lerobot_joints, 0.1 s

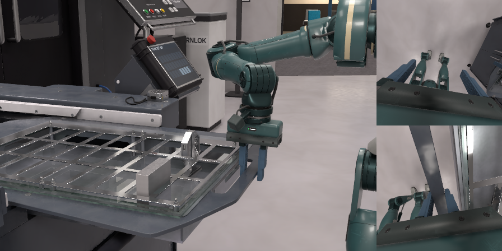R joints 16 76 -24 120 -107 92 35, 347 -381 40, 0 -3 -100, 0 -100 3, 27. L joints 106 15 -79 103 -71 101 -88, 352 -5 267, 0 0 -100, 0 -100 0, 110. Torso joints 433. Camera 1326 -136 411, -90 -36 -25, -37 93 0
{"right_j1.pos": 16.3, "right_j2.pos": 76.3, "right_j3.pos": -24.1, "right_j4.pos": 120.0, "right_j5.pos": -106.5, "right_j6.pos": 91.5, "right_j7.pos": 34.7, "right_grip.pos": 25, "left_j1.pos": 105.9, "left_j2.pos": 14.9, "left_j3.pos": -78.8, "left_j4.pos": 103.2, "left_j5.pos": -71.2, "left_j6.pos": 100.9, "left_j7.pos": -88.4, "left_grip.pos": 100, "t1.pos": 433.3}

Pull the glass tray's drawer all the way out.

{"right_j1.pos": 19.8, "right_j2.pos": 70.1, "right_j3.pos": -26.6, "right_j4.pos": 122.6, "right_j5.pos": -109.3, "right_j6.pos": 95.8, "right_j7.pos": 39.2, "right_grip.pos": 0, "left_j1.pos": 105.9, "left_j2.pos": 15.0, "left_j3.pos": -78.8, "left_j4.pos": 103.1, "left_j5.pos": -71.2, "left_j6.pos": 100.9, "left_j7.pos": -88.5, "left_grip.pos": 100, "t1.pos": 433.2}
